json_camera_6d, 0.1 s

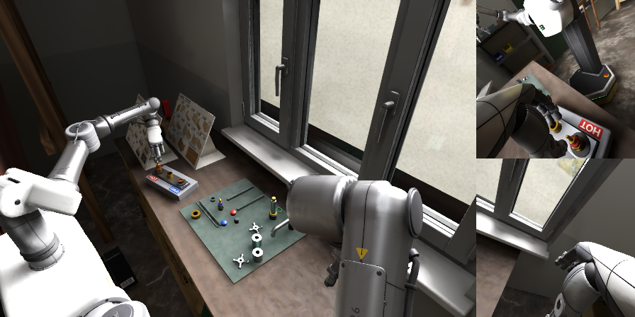R 218 196 513, 5 82 58, 96 -20 20, 104, tips 9 -10 133, 25 112 135, 7 113 135, -11 113 131. L -396 -7 1382, 5 82 58, -36 -52 77, 35, tips 14 -25 134, 26 -76 136, 6 -76 135, -11 -44 71. Base. Camera 1690, -5 -82 -57
{"right": {"position": [0.218, 0.196, 0.513], "rotation": [-0.274, -0.544, 0.793, 0.960, -0.198, 0.197], "gripper": 0.104, "thumb": [0.009, -0.010, 0.133], "index": [0.025, 0.112, 0.135], "middle": [0.007, 0.113, 0.135], "ring": [-0.011, 0.113, 0.131]}, "left": {"position": [-0.396, -0.007, 1.382], "rotation": [-0.932, 0.248, -0.264, -0.358, -0.522, 0.774], "gripper": 0.035, "thumb": [0.014, -0.025, 0.134], "index": [0.026, -0.076, 0.136], "middle": [0.006, -0.076, 0.135], "ring": [-0.011, -0.044, 0.071]}, "base": [0.000, 0.000, 0.000]}

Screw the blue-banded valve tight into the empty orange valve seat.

{"right": {"position": [0.218, 0.196, 0.513], "rotation": [-0.274, -0.545, 0.792, 0.960, -0.197, 0.197], "gripper": 0.104, "thumb": [0.009, -0.010, 0.133], "index": [0.025, 0.112, 0.135], "middle": [0.007, 0.113, 0.135], "ring": [-0.011, 0.113, 0.131]}, "left": {"position": [-0.367, -0.002, 1.360], "rotation": [-0.881, 0.309, -0.357, -0.469, -0.487, 0.736], "gripper": 0.035, "thumb": [0.014, -0.025, 0.134], "index": [0.026, -0.076, 0.135], "middle": [0.006, -0.077, 0.135], "ring": [-0.011, -0.043, 0.071]}, "base": [0.000, 0.000, 0.000]}
